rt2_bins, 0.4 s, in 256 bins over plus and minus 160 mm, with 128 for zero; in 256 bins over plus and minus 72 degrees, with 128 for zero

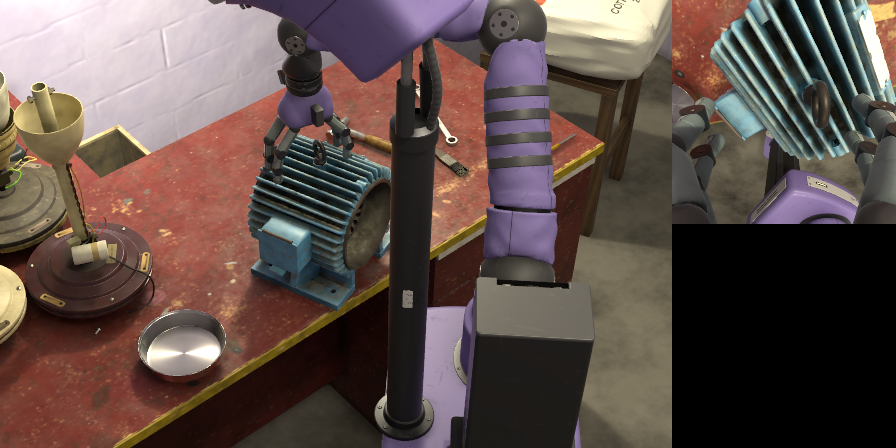R 372 342 269, 0 0 -100, 56 -83 0, 117, tips 18 -67 147, 18 67 147, -18 66 147, -18 -66 147. Camera -1092 129 1485, 73 8 -68, 10 -100 -2

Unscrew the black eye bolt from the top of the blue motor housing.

0 123 133 129 128 128 128 13 128 128 128 128 128 128 128 128 128 128 128 128
